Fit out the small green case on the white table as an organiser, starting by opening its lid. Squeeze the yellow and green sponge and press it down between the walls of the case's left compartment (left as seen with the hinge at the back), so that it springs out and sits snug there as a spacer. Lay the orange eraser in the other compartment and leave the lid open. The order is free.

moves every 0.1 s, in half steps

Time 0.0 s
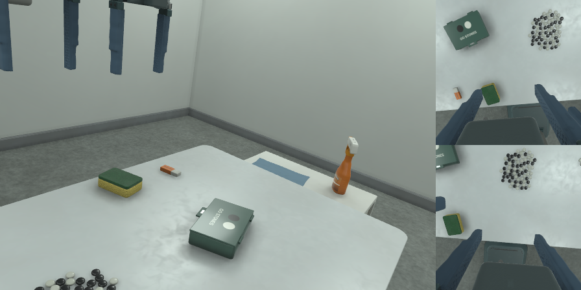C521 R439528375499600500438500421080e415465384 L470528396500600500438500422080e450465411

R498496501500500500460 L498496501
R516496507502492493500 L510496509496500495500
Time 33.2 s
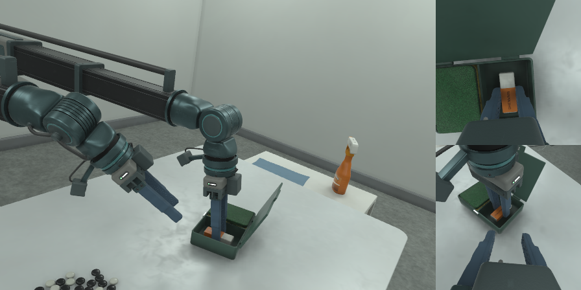C521 R495590388571569518525500403040e426546384 L518609397514599494463500407021e487546413

hold
hold
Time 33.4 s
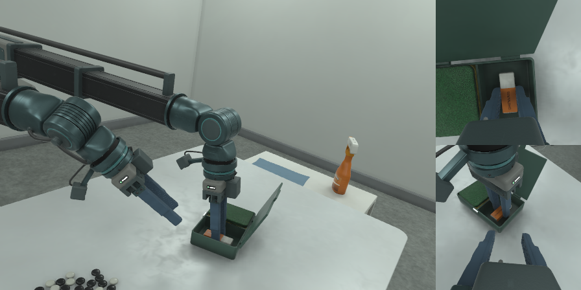C521 R495591388571568518525500403040e426547384 L518610397514599494463500407022e487547413

L500494500
hold
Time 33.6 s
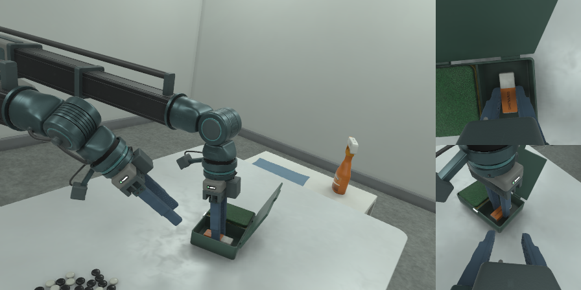C521 R495591388571568518525500403040e426547384 L518610397514599494463500407021e487547413

hold
L498494501500500500513
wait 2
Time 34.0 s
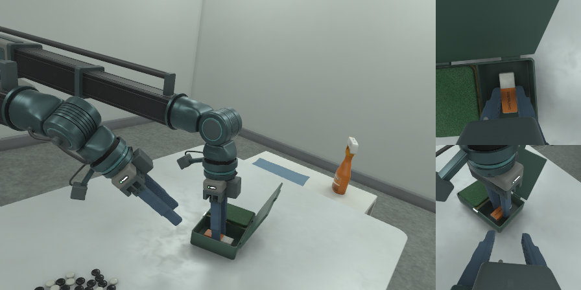C521 R495591388571568518525500403040e426547384 L518610397514599494463500407021e487547413

hold
hold
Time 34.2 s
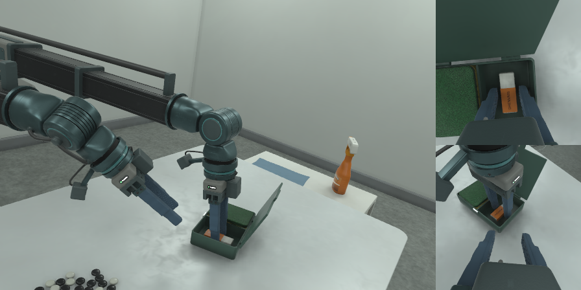C521 R495591388571568518525500403040e426547384 L518610397514599494463500407035e487547413

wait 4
R497494499
R497484499e501490497 L497484499e501490497
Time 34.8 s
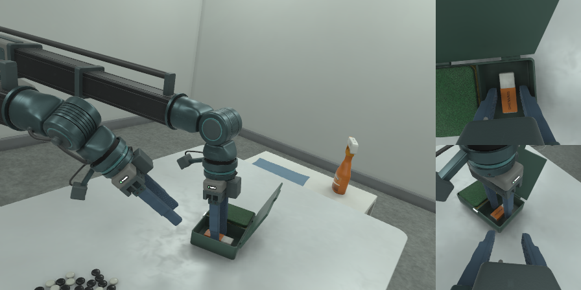C521 R495590388571568518525500403040e426547384 L518610397514599494463500407034e487547413

R498468501e501472497 L497468499e501472497
R498452501e499460498 L498452501e499460498
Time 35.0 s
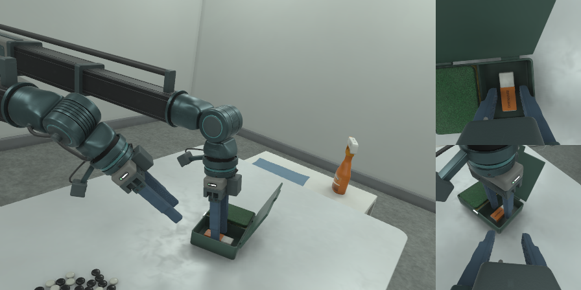C521 R495588388571568518525500403040e426545384 L518607397514599494463500407034e487545413

R498444501e499456498 L498442501e500456500
R498442501e497456497 L498440501e498456501
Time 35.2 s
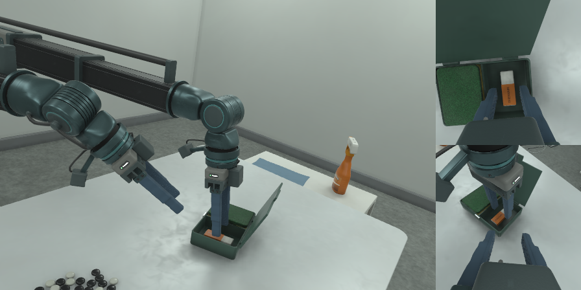C521 R495583388571568518525500403040e426540384 L518602397514599494463500407034e487540413

R498448501e501456497 L498446501e501456497
R498460501e504462499 L498458501e505462496
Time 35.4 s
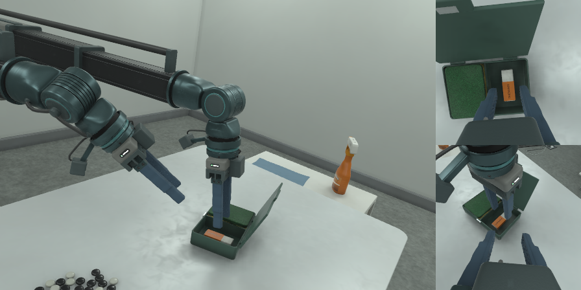C521 R495578388571568518525500403040e426534384 L518597397514599494463500407034e487534413

Re504482499 L500476500e503482497
hold
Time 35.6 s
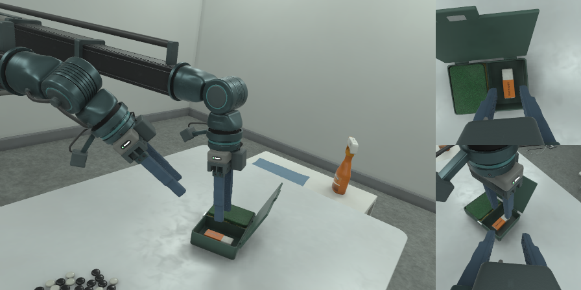C521 R495575388571568518525500403040e426532384 L518594397514599494463500407034e487532413

hold
hold
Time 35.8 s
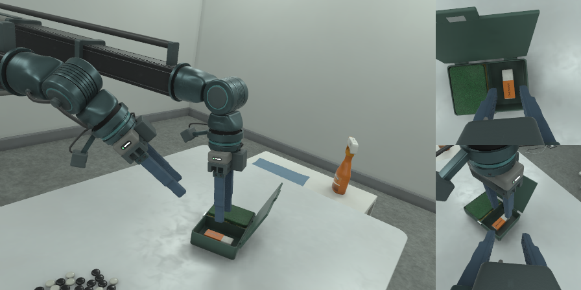C521 R495576388570569518525500403040e426532384 L518595397514599494463500407034e487532413

hold
R470506488491504505540 L478494509500500500540
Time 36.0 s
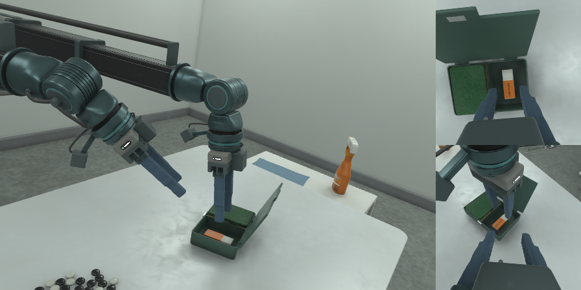C521 R494576387570569517525499403040e426532384 L518595397514599494463500407034e487532413

R437516477483508511500 L455494516500500500540
R410520468475510514500 L436494523500500500540
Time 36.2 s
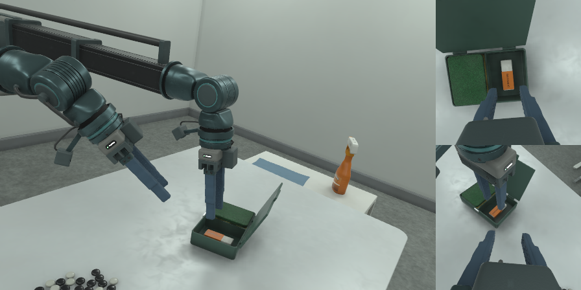C521 R486578384567573509522493403041e421532386 L512595399514599494463500407041e483532415

R399522462470512518500 L427494528500500500540
R396522459469512519500 L424494532500500500532
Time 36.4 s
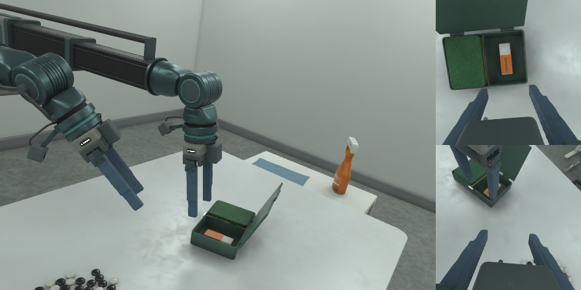C521 R475581380563578498518483403070e413532389 L504595402514599494463500407070e475532418

R399516460469512519500 L425494529
R417508468473510515500 L440496523
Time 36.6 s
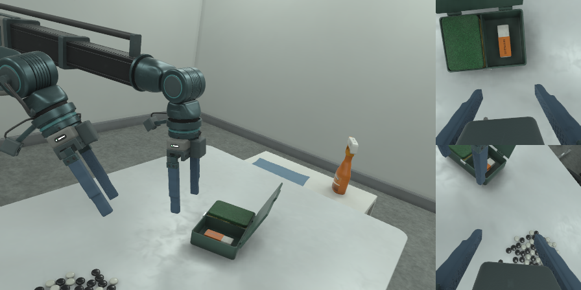C521 R464583376557581486515473405080e406532392 L496594405514599494463500407080e467532421

R440502478480508510500 L457496517
R468500489 L478496509
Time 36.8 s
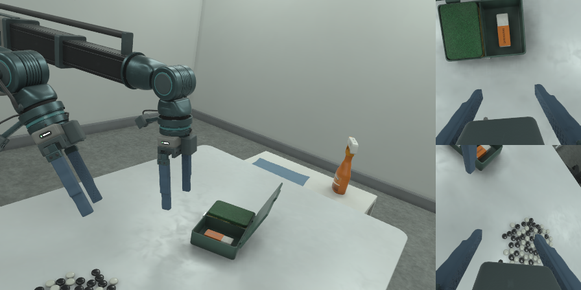C521 R459583374554581480514468406080e401532394 L492594407514599494463500407080e463532423

hold
R499498498
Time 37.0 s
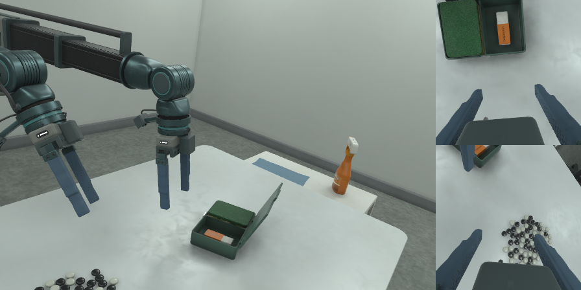C521 R459584373554582480514468406080e400532394 L492594407514599494463500407080e462532424

hold
R498496501500500500500
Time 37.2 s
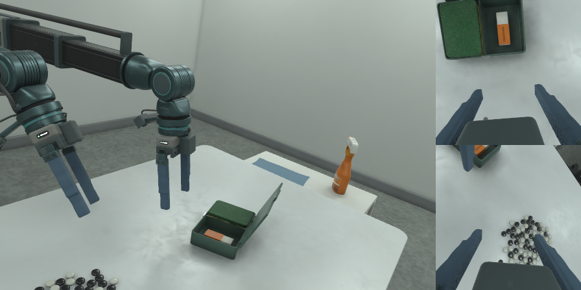C521 R459584373554582480514468406080e401532394 L492594407514599494463500407080e462532424

hold
hold
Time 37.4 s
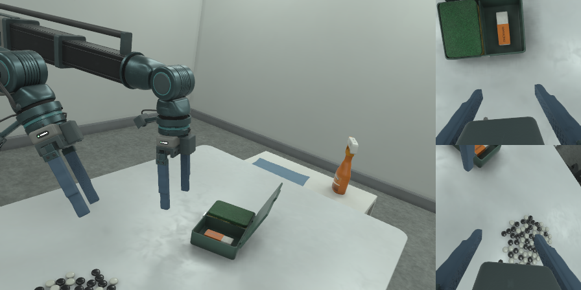C521 R459584373554582480514468406080e401532394 L492594407514599494463500407080e462532424

hold
hold
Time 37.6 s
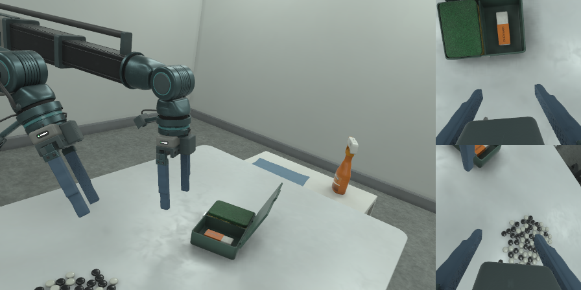C521 R459584373554582480514468406080e401532394 L492594407514599494463500407080e462532424

hold
hold
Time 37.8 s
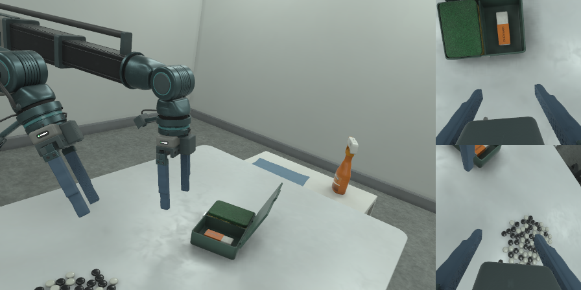C521 R459584373554582480514468406080e401532394 L492594407514599494463500407080e462532424

done
